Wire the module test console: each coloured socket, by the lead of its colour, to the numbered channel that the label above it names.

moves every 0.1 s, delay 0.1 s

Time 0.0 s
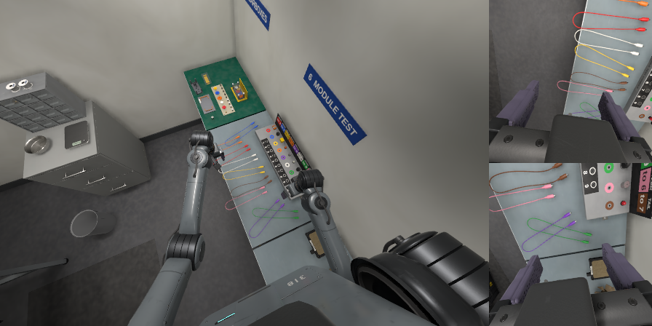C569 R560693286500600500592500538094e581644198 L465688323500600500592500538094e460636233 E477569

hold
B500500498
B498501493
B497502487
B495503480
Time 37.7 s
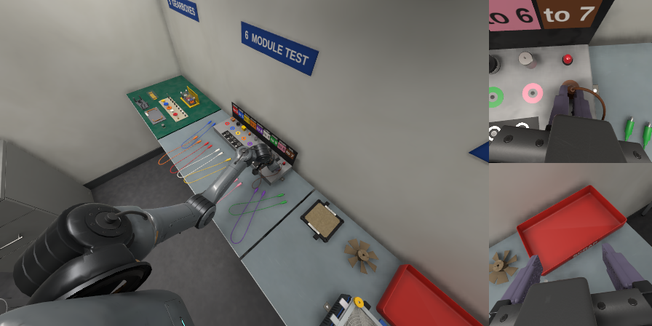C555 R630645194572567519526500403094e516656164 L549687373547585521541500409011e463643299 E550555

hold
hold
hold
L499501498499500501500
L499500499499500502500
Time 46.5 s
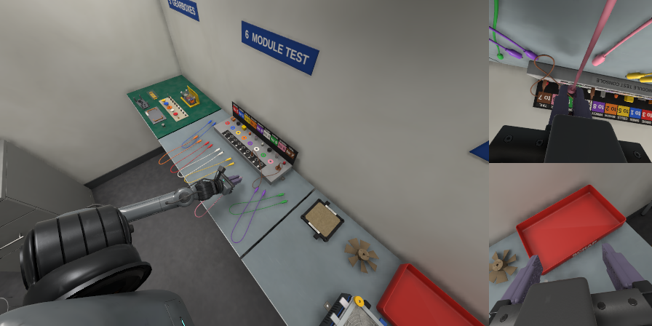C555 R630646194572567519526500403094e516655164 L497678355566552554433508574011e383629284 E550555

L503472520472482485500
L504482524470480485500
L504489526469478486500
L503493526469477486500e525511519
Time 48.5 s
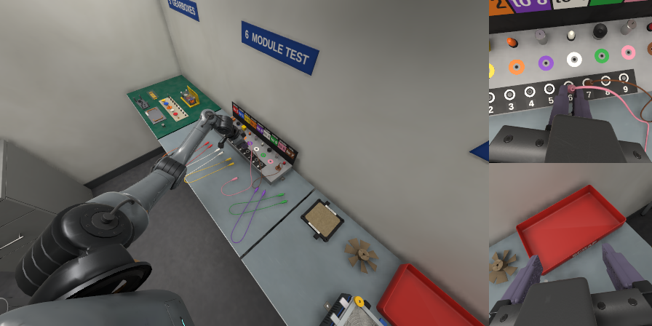C555 R630645194572567519526500403094e516656164 L507679403544588519540499408011e438624326 E550555

L502512501500499500500
L501508500
hold
hold
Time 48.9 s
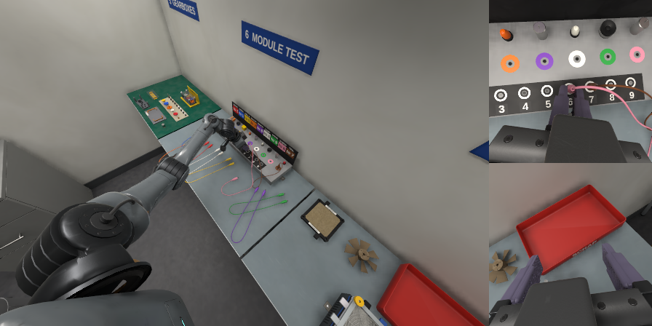C555 R630646194572567519526500403094e516656164 L507682403544588519540500409011e439624326 E550555

hold
L499501501
L499503501
L499505501
L499506500
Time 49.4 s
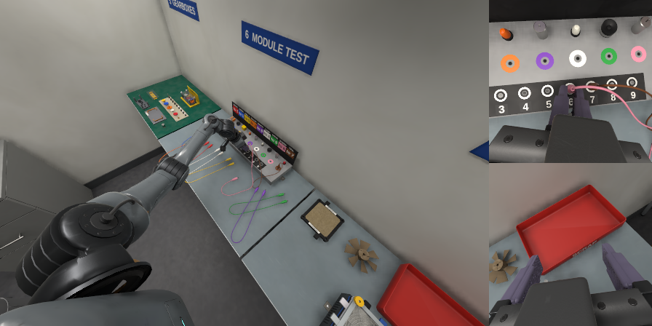C555 R630646194572567519526500403094e516656164 L507683404544588519540500408011e439624326 E550555

L500506499
L500505499
L499505499
L498507498
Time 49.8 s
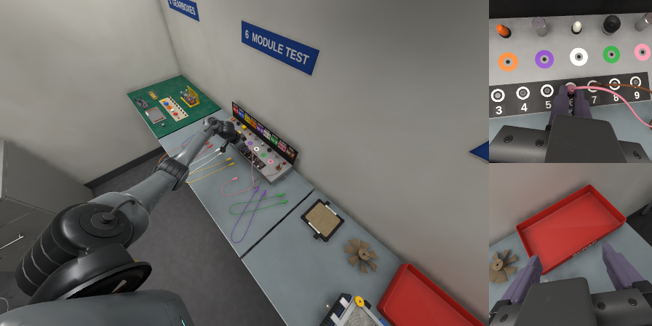C555 R630646194572567519526500403094e516656164 L507685403544588519540500408011e439625325 E550555

L498508498
L498510497
L497511497
L497513496
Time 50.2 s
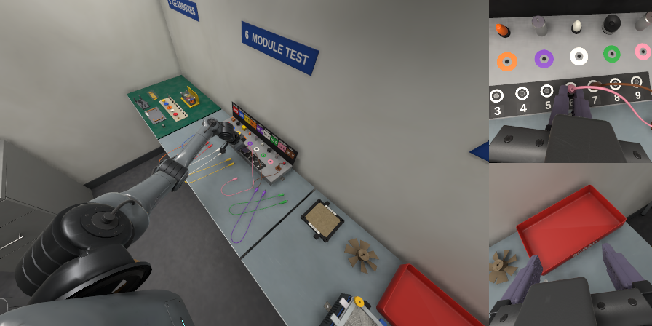C555 R630646194572567519526500403094e516656164 L507686403545587520540500408011e438626324 E550555

L496515496
L496515495
L495516495
L499501498500500500500
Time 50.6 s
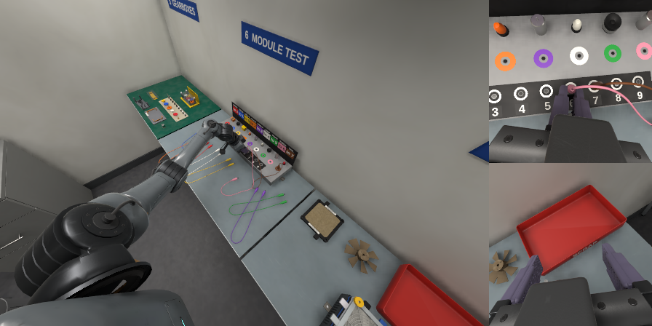C555 R630646194572567519526500403094e516656164 L507687403547586520540500408011e437626324 E550555

L498501498499500502500
hold
hold
hold
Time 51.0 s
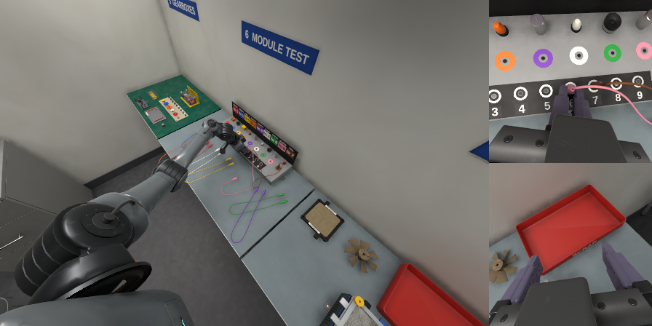C555 R630645194572567519526500403094e516656164 L507687403546587520540500408011e438626324 E550555

hold
L499500500499499502500
L500499501
hold
hold
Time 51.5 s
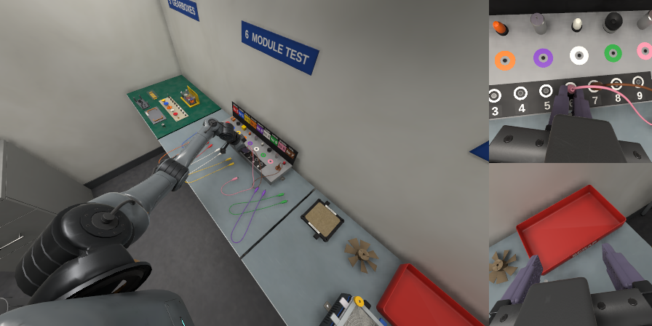C555 R630645194572567519526500403094e516656164 L507686403544588519541500409011e439625325 E550555

hold
L500499501500500500514
hold
hold
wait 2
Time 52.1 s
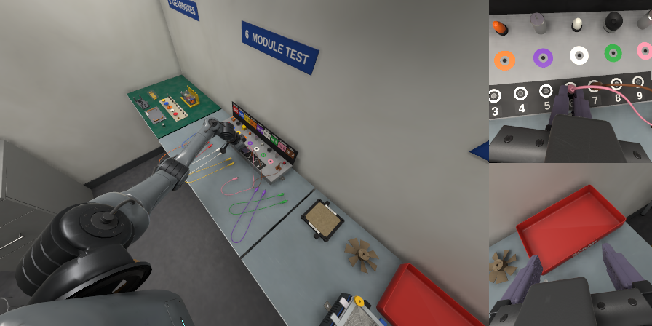C555 R630645194572567519526500403094e516656164 L507686404544588519541500409025e439625325 E550555

hold
hold
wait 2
L498497499
L496494498
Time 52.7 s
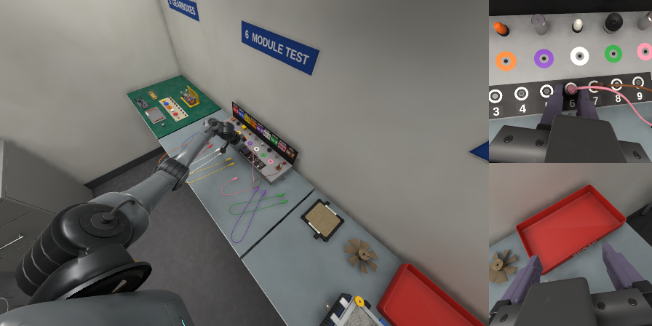C555 R630645194572567519526500403094e516656164 L506685403544588519541500409025e439625325 E550555

L493488498
L491482496501502500500
L487475492506509501500
L483471487511517502500
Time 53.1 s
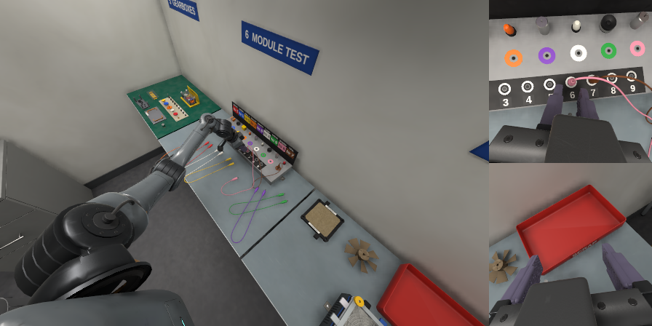C555 R630645194572567519526500403094e516656164 L503678401545587520535504407025e433625324 E550555

L482475483516525502500
L484481480520531502500e455497490
L488489477522532503500e454497487
L489494477523532504500e459499483
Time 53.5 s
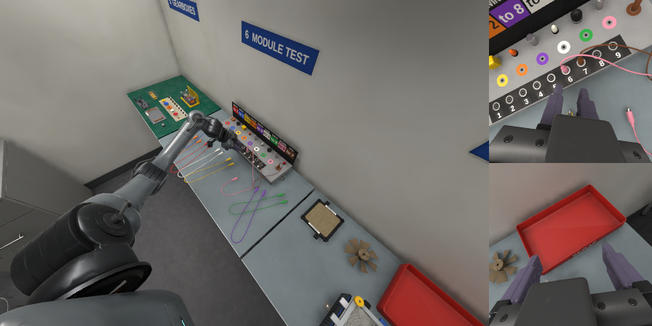C555 R630646194572567519526500403094e516656164 L496669393551583525494532406025e415625320 E550555

L491498477524531504500
L491500477524530504500
L490501478525530505500
L491501480526529505500
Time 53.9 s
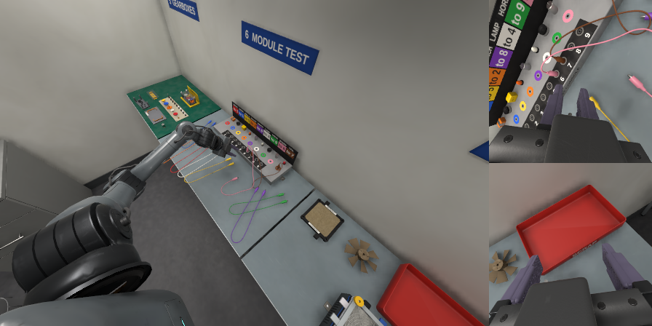C555 R630646194572567519526500403094e516656164 L491669383558576529452560436025e399624311 E550555

L492503480527528506500
L491504480528528506500e474497475
L491504480528527507500e476497475
L491504480529526507500e477495475
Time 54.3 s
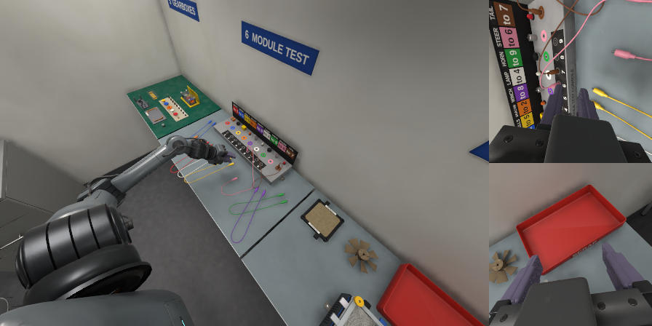C555 R630646194572567519526500403094e516655164 L487670373565568534428570498025e387623301 E550555

L491503480529526508500e478493476
L490504479530525508500e479492476
L491506479531524508500e481494475
L490508479531523509500e486499472
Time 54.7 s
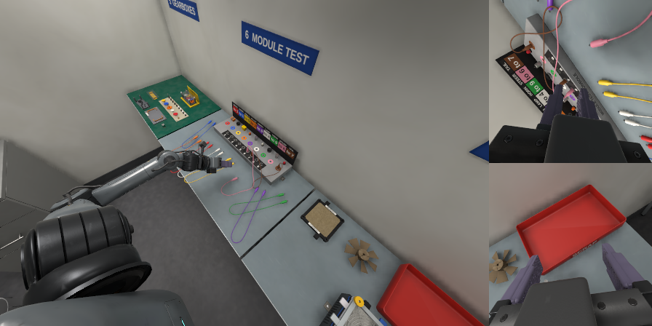C555 R630645194572567519526500403094e516655164 L483672364571560538431549553025e378619290 E550555

L490512479531522509500e489499472
L490516480531521509500e490497477
L491522484529519509500
L492526489525515508500
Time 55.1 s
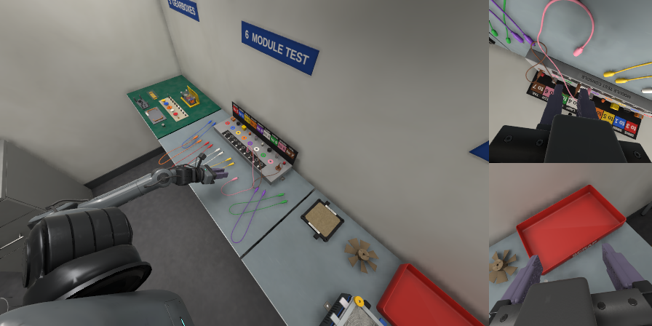C555 R630646194572567519526500403094e516656164 L478680356575552541448509585025e373618280 E550555

L495523493515509505500
L497518496
L499510499501501500500
hold
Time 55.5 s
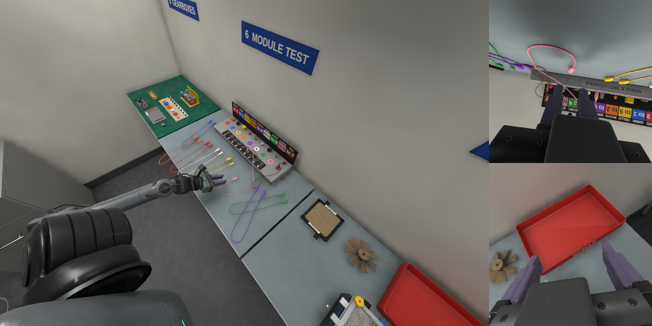C555 R630645194572567519526500403094e516656164 L477687355576550541452500588025e374620279 E550555

L500500500
hold
L501500500
L505502503
L510505506500501500500
L518509510500503500500
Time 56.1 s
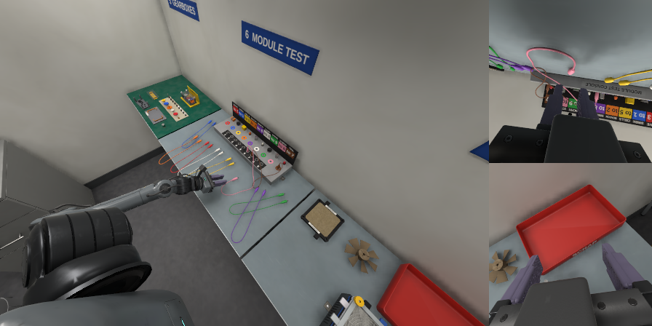C555 R630646194572567519526500403094e516656164 L479687356576550541453500588025e376621280 E550555

L523513513500504500500
L522513513
L518512509499502501500
L511511504499501501500
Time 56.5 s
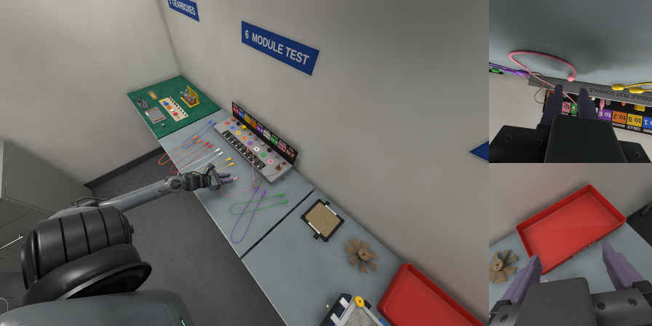C555 R630645194572567519526500403094e516656164 L488693361578550537457500590025e383627288 E550555

L506508503
L503506502
L503504501
hold
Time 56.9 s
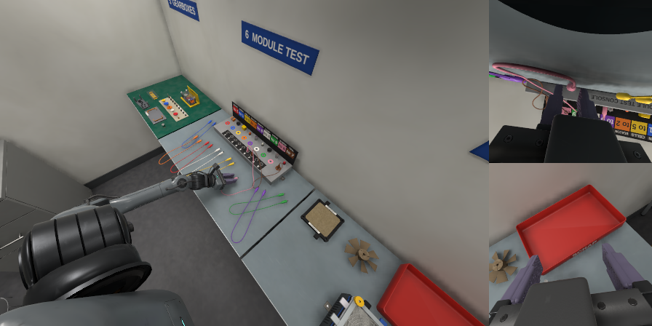C555 R630645194572567519526500403094e516656164 L491696362578550537457500590025e386629289 E550555

hold
hold
L499500500500500500475
hold
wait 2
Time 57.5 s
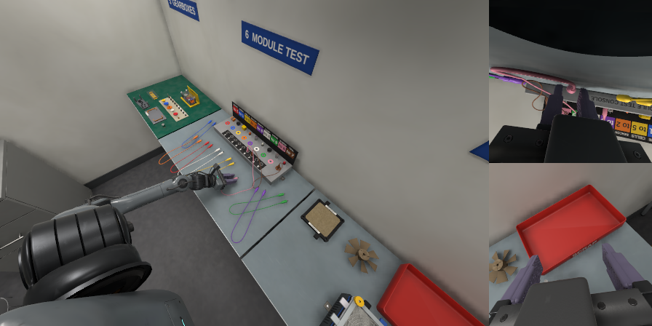C555 R630645194572567519526500403094e516656164 L490696362578550537457500590019e386629289 E550555

hold
hold
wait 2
L500493500
L500483500
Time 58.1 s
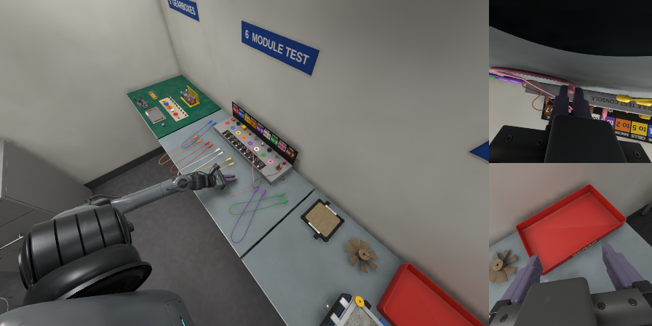C555 R630645194572567519526500403094e516656164 L490695362578550537457500590011e385628289 E550555

L500469501e490490500
L501458501498499499500
L507455502489493497500
L513459505478487494500
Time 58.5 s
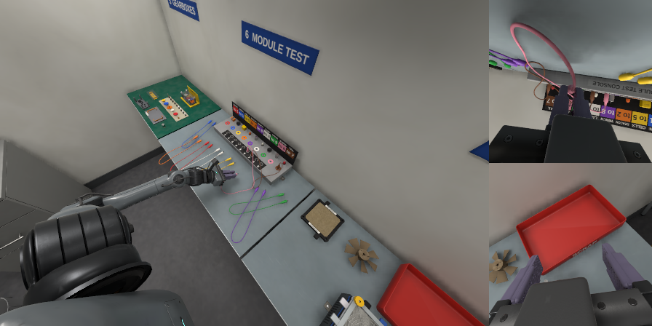C555 R630645194572567519526500403094e516656164 L491681362578551537455504589011e381623290 E550555

L520469508471482493500
L523479509469480493500
L525487510469478492500
L525492511469477493500
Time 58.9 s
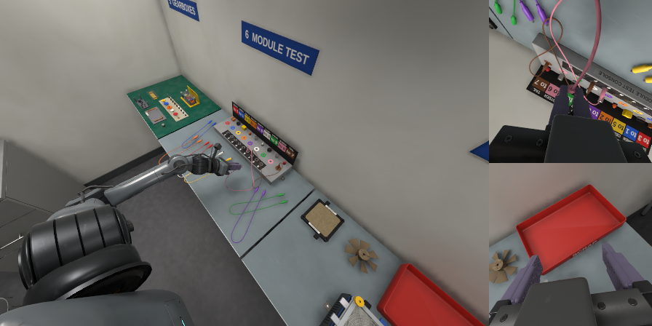C555 R630645194572567519526500403094e516656164 L501669366573560534434547558011e389626298 E550555

L524494511470476493500e535516518
L524494510470475493500
L524495509470474493500
L522495510471474494500
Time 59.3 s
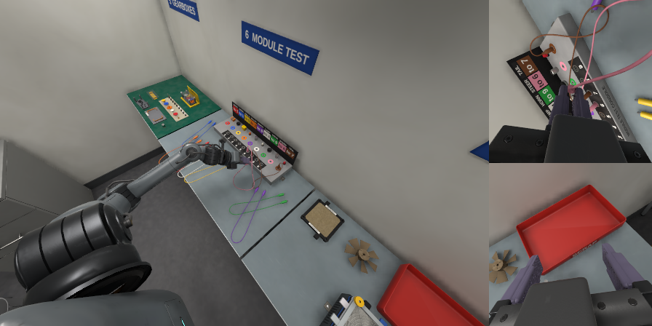C555 R630645194572567519526500403094e516656163 L510666370568567532428568511011e405632306 E550555

L522495510472473495500
L522495510472473495500
L523495511473472495500
L523495511474471495500e547502512
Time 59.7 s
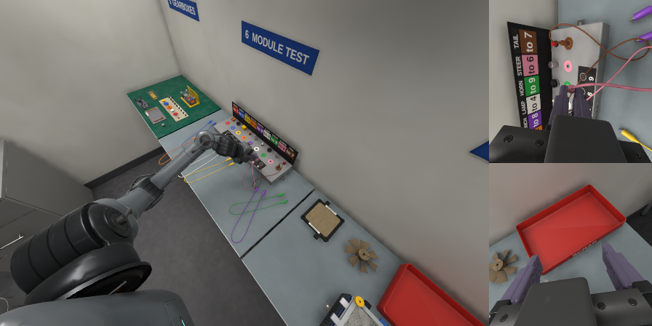C555 R630645194572567519526500403094e516656163 L520664374561574528441566454011e423634313 E550555

L523496511474470495500e548500510
L523497512475469496500
L523501512476469497500
L523506512477468497500
